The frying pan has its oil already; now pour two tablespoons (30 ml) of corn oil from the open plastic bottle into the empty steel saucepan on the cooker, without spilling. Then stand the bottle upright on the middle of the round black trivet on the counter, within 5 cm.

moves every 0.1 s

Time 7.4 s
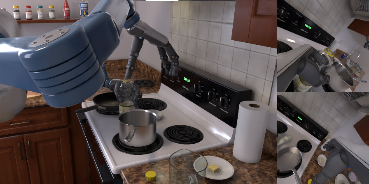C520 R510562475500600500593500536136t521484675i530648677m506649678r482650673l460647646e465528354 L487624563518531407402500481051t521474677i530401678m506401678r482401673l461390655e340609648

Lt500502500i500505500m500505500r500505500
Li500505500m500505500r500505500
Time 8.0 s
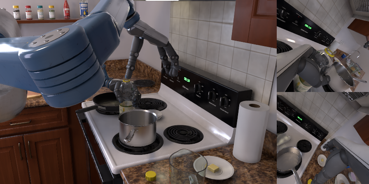C520 R510562475500600500593500536136t521484675i530648677m506649678r482650673l460647646e465528354 L487624563518531406402500481043t521475677i530411678m506411678r482407673l461390655e340609648

Li500500499m500505500
Li500499500m500505500
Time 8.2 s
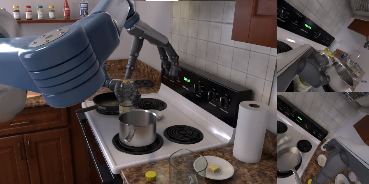C520 R510562475500600500593500536136t521484675i530648677m506649678r482650673l460647646e465528354 L487624563518531406402500481041t521475677i530411678m506414678r482406673l461390655e341609648

Lm500505500
Lm500505500
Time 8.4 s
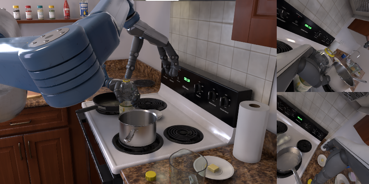C520 R510562475500600500593500536136t521484675i530648677m506649678r482650673l460647646e465528354 L487624563518531406402500481040t521475677i530410678m506417678r482406673l461390655e340609648

Lm500505500
Lm500505500
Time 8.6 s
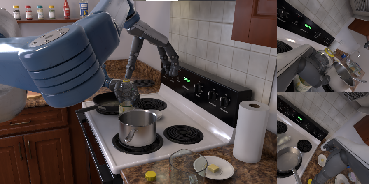C520 R510562475500600500593500536136t521484675i530648677m506649678r482650673l460647646e465528354 L487624563518531406402500481039t521475677i530410678m506420678r482406673l461390655e340609648

Lm500505500
Lm499502500
